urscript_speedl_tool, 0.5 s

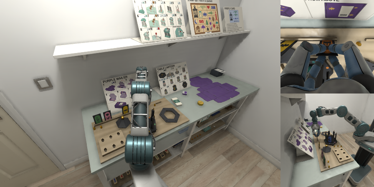R 9 625 775, 0 100 0, 95 0 -30, 17, tips 0 -18 158, 18 0 158, 0 18 157, -19 0 157. Base. Camera 752, 0 58 81, 100 0 0

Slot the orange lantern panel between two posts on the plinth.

speedl(in_tool([0.000, 0.000, 0.000, 0.00, 0.00, 0.00]), a=5)
rq_move(250)
set_thumb([0.000, 0.008, 0.001])
set_index([-0.017, 0.000, 0.000])
set_middle([0.000, -0.008, 0.001])
set_ring([0.016, 0.000, 0.000])
set_base([0.000, 0.000, 0.000])
